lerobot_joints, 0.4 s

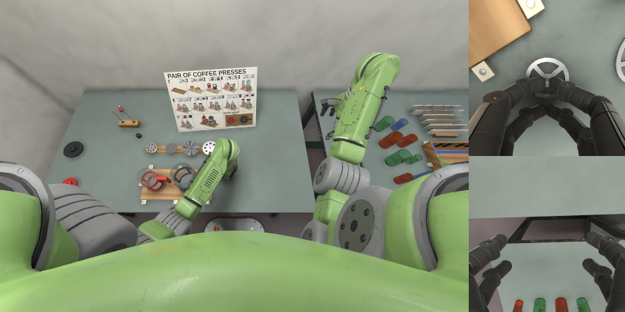R joints 23 -8 77 43 120 148 97, 488 -372 261, 0 0 -100, 100 -1 0, 91, tips 18 -54 147, 18 54 147, -18 53 147, -18 -54 146. L joints -30 -10 19 84 143 113 -38, 374 29 21, 0 0 -100, 86 -51 0, 0, tips 19 8 147, 18 -8 147, -18 -6 146, -18 5 146. Torso joints 834. Base. Head 0 66. Camera 92 -1 857, 41 0 -91, 0 -100 0
{"right_j1.pos": 23.2, "right_j2.pos": -7.9, "right_j3.pos": 77.5, "right_j4.pos": 43.3, "right_j5.pos": 119.6, "right_j6.pos": 148.4, "right_j7.pos": 96.9, "right_grip.pos": 72, "right_thumb_x.pos": 18.1, "right_thumb_y.pos": -53.7, "right_thumb_z.pos": 146.5, "right_index_x.pos": 18.4, "right_index_y.pos": 53.6, "right_index_z.pos": 147.1, "right_middle_x.pos": -18.4, "right_middle_y.pos": 53.5, "right_middle_z.pos": 146.8, "right_ring_x.pos": -18.4, "right_ring_y.pos": -53.6, "right_ring_z.pos": 146.5, "left_j1.pos": -29.7, "left_j2.pos": -10.4, "left_j3.pos": 18.8, "left_j4.pos": 84.4, "left_j5.pos": 142.9, "left_j6.pos": 113.4, "left_j7.pos": -38.2, "left_grip.pos": 0, "left_thumb_x.pos": 18.5, "left_thumb_y.pos": 8.2, "left_thumb_z.pos": 147.0, "left_index_x.pos": 18.4, "left_index_y.pos": -8.2, "left_index_z.pos": 147.2, "left_middle_x.pos": -18.4, "left_middle_y.pos": -6.1, "left_middle_z.pos": 145.5, "left_ring_x.pos": -18.4, "left_ring_y.pos": 5.4, "left_ring_z.pos": 145.8, "t1.pos": 833.9, "forward.pos": 0.0, "left.pos": 0.0, "turn_left.pos": 0.0, "pan.pos": 0.0, "tilt.pos": 66.0}

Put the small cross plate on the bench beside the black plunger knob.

{"right_j1.pos": 23.2, "right_j2.pos": -8.0, "right_j3.pos": 77.5, "right_j4.pos": 43.3, "right_j5.pos": 119.6, "right_j6.pos": 148.4, "right_j7.pos": 96.9, "right_grip.pos": 73, "right_thumb_x.pos": 18.2, "right_thumb_y.pos": -53.9, "right_thumb_z.pos": 146.5, "right_index_x.pos": 18.4, "right_index_y.pos": 53.9, "right_index_z.pos": 147.0, "right_middle_x.pos": -18.4, "right_middle_y.pos": 53.8, "right_middle_z.pos": 146.8, "right_ring_x.pos": -18.4, "right_ring_y.pos": -54.0, "right_ring_z.pos": 146.5, "left_j1.pos": -29.7, "left_j2.pos": -11.5, "left_j3.pos": 20.8, "left_j4.pos": 86.1, "left_j5.pos": 140.9, "left_j6.pos": 117.0, "left_j7.pos": -40.1, "left_grip.pos": 0, "left_thumb_x.pos": 18.5, "left_thumb_y.pos": -0.4, "left_thumb_z.pos": 143.2, "left_index_x.pos": 18.4, "left_index_y.pos": 5.6, "left_index_z.pos": 141.3, "left_middle_x.pos": -18.4, "left_middle_y.pos": 2.7, "left_middle_z.pos": 141.0, "left_ring_x.pos": -18.4, "left_ring_y.pos": -4.4, "left_ring_z.pos": 141.1, "t1.pos": 834.0, "forward.pos": 0.0, "left.pos": 0.0, "turn_left.pos": 0.0, "pan.pos": 0.0, "tilt.pos": 65.9}
